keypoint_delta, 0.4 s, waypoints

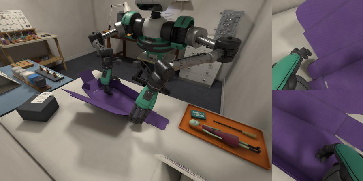R -123 454 646, 40 86 32, -52 50 -69, 76, tips 16 0 124, 24 92 125, 6 89 125, -10 41 62, -21 40 56. L 24 406 436, -12 85 52, 45 -42 79, 96, tips 16 36 106, 21 -130 107, 4 -131 108, -12 -131 104, -30 -123 86. Base. Camera 1272, 2 59 81, 100 -3 0

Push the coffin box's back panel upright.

R502515502500495504507497513t500501500i500500501m500500500r500500501l500499502 L508517535489524480485496471t500499500i500500500m500500501r500500500l500498498 B500500500
